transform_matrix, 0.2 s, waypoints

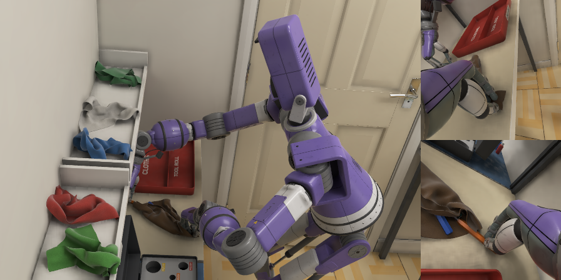R 632 -83 23, 3 -1 -100, 36 93 0, 0, tips 17 44 122, 21 55 125, 4 55 124, -12 52 121. L 392 61 15, 1 -1 -100, -53 85 -1, 5, tips 15 -34 124, 21 -53 124, 4 -55 124, -13 -51 122. Base. Camera 472 1266 1305, -7 -80 -59, -100 1 9
right matrix: -0.931 0.363 0.030 0.632 0.362 0.932 -0.014 -0.083 -0.033 -0.002 -0.999 0.023; gripper: 0.000; thumb: 0.017 0.044 0.122; index: 0.021 0.055 0.125; middle: 0.004 0.055 0.124; ring: -0.012 0.052 0.121
left matrix: -0.847 -0.531 0.006 0.392 -0.531 0.847 -0.009 0.061 0.000 -0.011 -1.000 0.015; gripper: 0.005; thumb: 0.015 -0.034 0.124; index: 0.021 -0.053 0.124; middle: 0.004 -0.055 0.124; ring: -0.013 -0.051 0.122
base: 0.000 0.000 0.000

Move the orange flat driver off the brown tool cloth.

right matrix: -0.925 0.379 0.040 0.635 0.378 0.925 -0.021 -0.081 -0.045 -0.004 -0.999 0.022; thumb: 0.015 0.043 0.122; index: 0.020 0.054 0.124; middle: 0.004 0.056 0.125; ring: -0.012 0.051 0.121
left matrix: -0.846 -0.533 0.000 0.392 -0.533 0.846 -0.003 0.064 0.002 -0.003 -1.000 0.006; gripper: 0.006; index: 0.020 -0.055 0.125; middle: 0.004 -0.057 0.125
